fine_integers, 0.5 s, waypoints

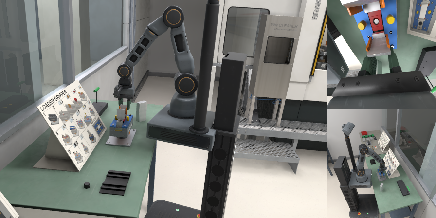R 343 95 1010, 0 0 -100, 97 25 0, 29. Base. Camera -263 1348 1516, 28 -89 -34, -94 -32 6
34276,9457,101016,-19272,-24784,25,2889,0,0,0

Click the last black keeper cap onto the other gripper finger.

32922,16472,106760,-20716,-23631,-39,3989,13,3,2
